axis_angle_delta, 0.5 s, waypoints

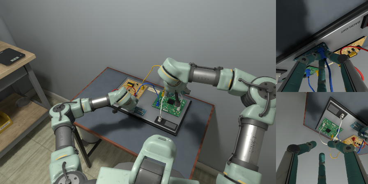R 533 -92 1155, 50 -21 -84, 37 93 -2, 36, tips 0 -26 146, 23 13 147, -23 13 147. L 621 133 907, 51 -13 -85, 33 94 5, 6, tips 0 15 149, 2 -6 144, -9 -6 147. Base. Camera -92 7 1744, 70 9 -71, 14 -99 1

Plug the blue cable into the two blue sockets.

right position: 0.0 0.0 0.0; gripper: 3.6; thumb: 0.0 -0.1 0.0; index: 0.1 0.0 0.0; middle: 0.0 0.0 0.0
left position: 0.1 0.2 0.5; rotation: 0.15 -0.93 0.35 0.4; gripper: 1.8; thumb: 0.0 0.7 -0.1; index: 0.9 -0.4 0.1; middle: -0.8 -0.4 -0.1
base: 0.0 0.0 0.0
